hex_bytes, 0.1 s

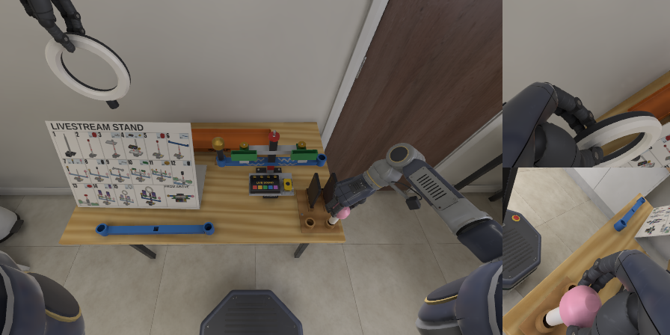R 287 663 295, 0 100 -1, -96 0 -27, 42, tips 15 17 124, 24 74 125, 6 74 125, -10 42 56, -22 41 51. L -363 226 470, 0 100 0, 1 0 -100, 16, tips 16 -29 125, 24 -61 126, 6 -61 125, -10 -43 56, -22 -42 51. Base. Head 0 55. Camera 804, 0 82 57, 100 0 0

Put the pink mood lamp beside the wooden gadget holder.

7FA800800800800800B7D800800800800800800800800800800800800800800800800800800800800800FCB800800800800800800800800800800800800800800800800800800800800
